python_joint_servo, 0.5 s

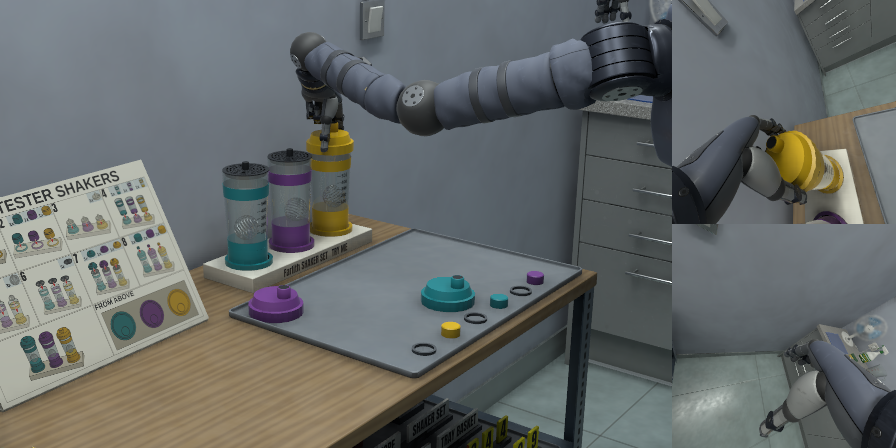R joints 100 19 -71 88 -116 98 -117, 587 -32 449, 0 0 -100, 100 0 0, 96, tips 15 -12 123, 21 106 124, 4 106 125, -13 107 122, -28 104 102. L joints 58 49 -15 44 68 -80 -51, 622 558 224, 1 0 -100, -90 43 -1, 88, tips 16 4 125, 24 -99 125, 6 -99 125, -10 -42 56, -22 -42 51. Torso joints 779. Base. Camera -1439 1007 738, 93 -21 -31, -22 -98 0
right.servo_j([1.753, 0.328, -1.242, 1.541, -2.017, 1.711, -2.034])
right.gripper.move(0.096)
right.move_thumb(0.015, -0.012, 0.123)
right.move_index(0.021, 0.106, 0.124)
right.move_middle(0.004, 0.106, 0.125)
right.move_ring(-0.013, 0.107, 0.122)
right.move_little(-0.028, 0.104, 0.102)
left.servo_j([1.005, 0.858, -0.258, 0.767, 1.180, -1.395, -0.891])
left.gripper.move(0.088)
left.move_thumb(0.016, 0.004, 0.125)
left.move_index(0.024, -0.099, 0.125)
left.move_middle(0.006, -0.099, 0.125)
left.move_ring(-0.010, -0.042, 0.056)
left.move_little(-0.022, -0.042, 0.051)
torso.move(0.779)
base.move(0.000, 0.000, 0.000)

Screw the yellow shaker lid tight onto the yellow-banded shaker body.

right.servo_j([1.753, 0.329, -1.242, 1.540, -2.017, 1.711, -2.035])
left.servo_j([1.085, 0.836, -0.284, 0.660, 1.188, -1.452, -1.034])
left.gripper.move(0.096)
left.move_thumb(0.016, 0.010, 0.124)
left.move_index(0.024, -0.104, 0.125)
left.move_middle(0.005, -0.105, 0.125)
left.move_ring(-0.010, -0.041, 0.057)
left.move_little(-0.022, -0.042, 0.052)
